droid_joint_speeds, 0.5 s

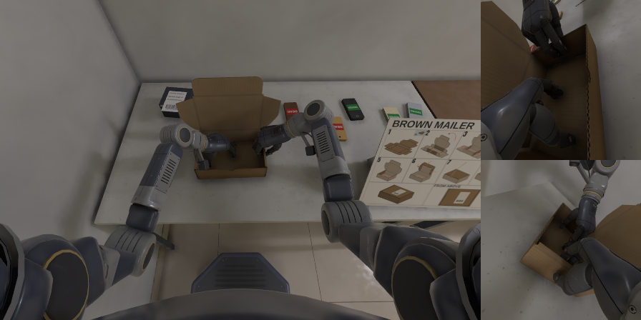R joints 11 33 -15 60 54 -91 -90, 503 -85 43, 3 16 -99, -5 99 16, 3, tips 16 38 123, 22 56 123, 3 56 123, -10 44 55, -22 42 51. L joints 19 21 -33 78 39 -69 -49, 496 70 16, 2 -1 -100, -52 85 -1, 80, tips 12 1 124, 24 -94 126, 6 -94 125, -10 -41 64, -21 -39 58. Torso joints 617. Base. Head 0 59. Camera 92 -1 683, 52 0 -86, 0 -100 0

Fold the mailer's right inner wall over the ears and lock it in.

[0.00, 0.00, 0.00, 0.01, 0.00, 0.00, 0.00, 0.90, -0.011, -0.084, 0.044, 0.005, 0.036, 0.013, -0.005, 0.041, 0.019, 0.000, 0.001, -0.002, 0.000, 0.000, 0.000, 0.00, 0.00, 0.00, 0.00, 0.00, 0.00, 0.00, 0.18, 0.000, 0.000, 0.000, 0.000, 0.000, 0.000, 0.000, 0.000, 0.000, 0.000, 0.000, 0.000, 0.000, 0.000, 0.000, 0.000, 0.000, 0.000, 0.002, 0.00, 0.00]
